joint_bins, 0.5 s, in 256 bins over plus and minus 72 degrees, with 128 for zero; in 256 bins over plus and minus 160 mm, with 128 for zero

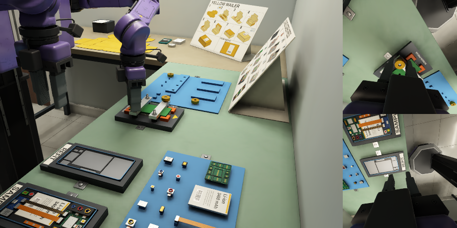R joints 147 70 41 131 75 101 -69, 381 -268 156, 0 0 -100, -100 0 0, 33. L joints 94 14 78 93 -58 -95 -36, 456 -27 55, 0 0 -100, -61 79 0, 35. Torso joints 698. Base. Camera 785 -702 411, -27 85 -46, 95 32 4

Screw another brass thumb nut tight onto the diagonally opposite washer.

128 128 128 128 128 128 128 90 144 123 111 128 137 147 231 95 129 128 128 128
